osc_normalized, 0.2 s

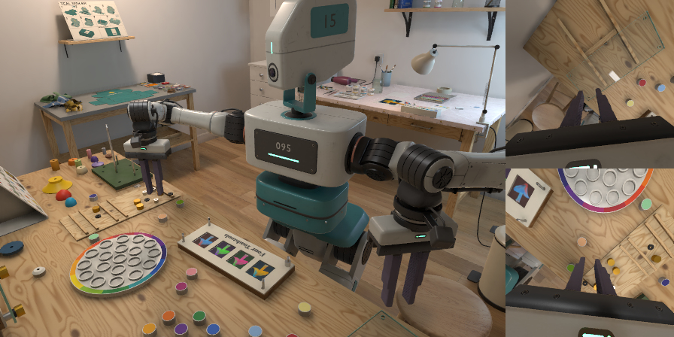R 325 -368 88, -1 1 -100, 47 -89 -1, 24. L 377 394 127, 0 -1 -100, 70 -72 0, 30. Base. Camera 907 479 617, -71 -55 -43, -60 80 -3

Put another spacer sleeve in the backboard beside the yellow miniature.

[-0.139, -0.208, -0.076, 0.000, 0.000, 0.000, 0.63, 0.000, 0.000, 0.000, 0.000, 0.000, 0.000, 0.53, 0.000, 0.000, 0.000]
